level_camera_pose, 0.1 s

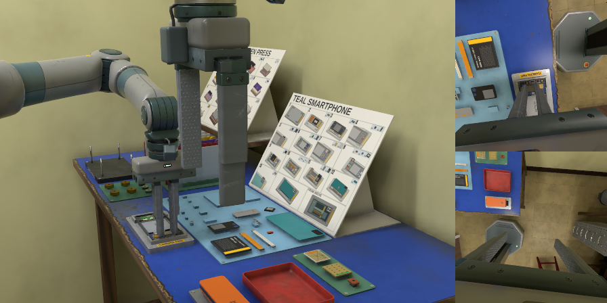R -23 167 548, 0 100 0, 35 0 -94, 128. L -142 454 1074, 0 100 0, -91 0 -42, 20. Base. Camera 1285, 0 25 97, 100 2 0
R494542387500600500535500406128 L465613519500600500409500458020 B500500500

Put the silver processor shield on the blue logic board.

L465613519500600500409500458022
